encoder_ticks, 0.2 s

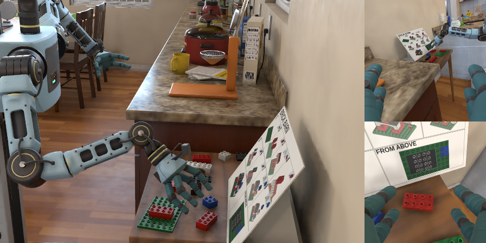R joints 5 37 0 107 8 -71 131, 558 -449 81, 66 -38 -65, -50 -87 0, 76, tips 18 -46 131, 19 46 131, -19 46 131, -19 -46 131. L joints 30 128 -80 120 23 79 117, 284 339 242, 42 -90 -7, -89 -40 -21, 112, tips 19 66 131, 19 -66 131, -19 -66 131, -19 66 131. Torso joints 631. Base. Camera 432 -1496 682, 7 94 -35, 100 -7 3
2108,2474,2051,3270,2135,1246,3537,76,18,-46,131,19,46,131,-19,46,131,-19,-46,131,2393,3502,1135,3409,2307,2944,3381,112,19,66,131,19,-66,131,-19,-66,131,-19,66,131,631,0,0,2048

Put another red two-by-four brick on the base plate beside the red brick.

2214,2435,1998,3160,2072,1244,3565,77,18,-46,131,19,47,131,-19,46,131,-19,-47,131,2393,3503,1135,3410,2307,2946,3380,112,19,66,131,19,-66,131,-19,-66,131,-19,66,131,631,0,0,2048
